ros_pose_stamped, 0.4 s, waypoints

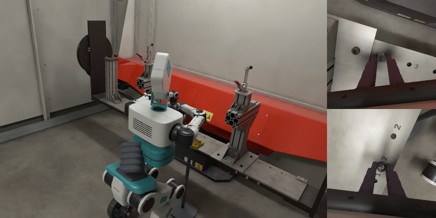R 472 134 32, 0 0 -100, -97 -24 0, 23. L 631 347 31, 0 0 -100, 44 -90 0, 23. Base. Camera -952 -945 1043, 68 61 -41, 69 -72 7
right_pose: {position: {x: 0.4721, y: 0.1336, z: 0.0319}, orientation: {x: -0.786, y: 0.618, z: 0.001, w: 0.001}}
right_gripper: {position: 0.0234}
left_pose: {position: {x: 0.6313, y: 0.3471, z: 0.0311}, orientation: {x: 0.974, y: 0.227, z: -0.001, w: 0.000}}
left_gripper: {position: 0.0232}
base: {forward: 0.0000, left: 0.0000, turn_left: 0.000}

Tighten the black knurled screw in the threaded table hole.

right_pose: {position: {x: 0.4721, y: 0.1336, z: 0.0319}, orientation: {x: -0.644, y: 0.765, z: 0.001, w: 0.001}}
right_gripper: {position: 0.0142}
left_pose: {position: {x: 0.6312, y: 0.3472, z: 0.0313}, orientation: {x: 1.000, y: 0.025, z: -0.001, w: 0.000}}
left_gripper: {position: 0.0137}
